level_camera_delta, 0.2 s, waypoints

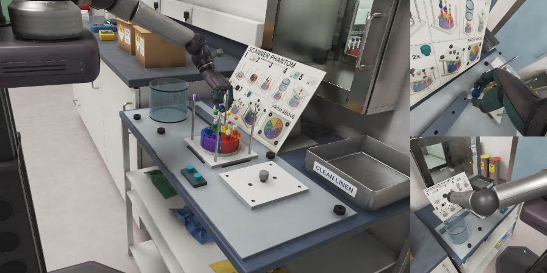R 84 441 1132, 5 100 -4, 73 -6 -68, 18, tips 15 31 124, 24 64 125, 7 63 125, -10 40 61, -21 40 55. Base. Camera 1317, 3 44 90, 100 -6 0

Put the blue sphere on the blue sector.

R500440500500503500485t501515495i499493498m500493497r500500498l500500499
